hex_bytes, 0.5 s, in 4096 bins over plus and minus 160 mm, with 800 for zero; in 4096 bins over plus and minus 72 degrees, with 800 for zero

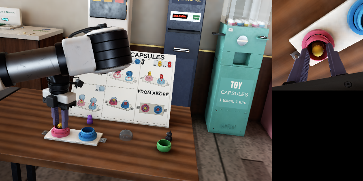R -239 449 838, 0 100 0, 88 0 -48, 30. Base. Camera 497, 2 35 94, 100 -6 0

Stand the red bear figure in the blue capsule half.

8D86976888057CD624A1D800800800
